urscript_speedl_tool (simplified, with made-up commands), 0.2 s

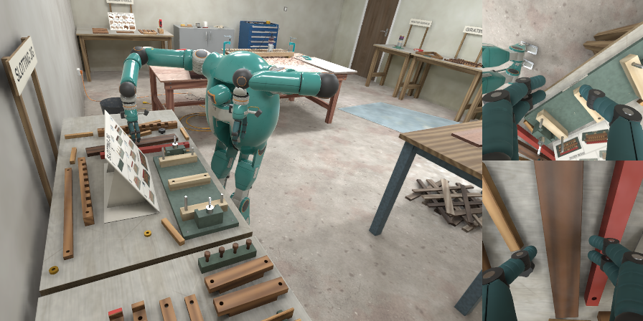R -481 668 1302, 1 100 -1, 52 -1 -86, 71, tips 0 -45 145, 12 43 147, -12 43 147. L 27 508 1038, 0 100 0, -27 0 -96, 46, tips 0 32 146, 12 -31 146, -12 -31 147. Base. Camera 721, 4 51 86, 100 -8 0

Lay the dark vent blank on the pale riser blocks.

right: speedl(in_tool([0.005, 0.001, 0.071, 0.00, 0.00, 0.00]), a=5)
right: rq_move(111)
right: set_thumb([0.000, 0.000, 0.000])
right: set_index([0.000, 0.000, 0.000])
right: set_middle([0.000, 0.000, 0.000])
left: speedl(in_tool([0.000, 0.000, 0.000, 0.00, 0.00, 0.00]), a=5)
left: rq_move(161)
left: set_thumb([0.000, 0.000, 0.000])
left: set_index([0.000, 0.000, 0.000])
left: set_middle([0.000, 0.000, 0.000])
set_base([0.000, 0.000, 0.00])
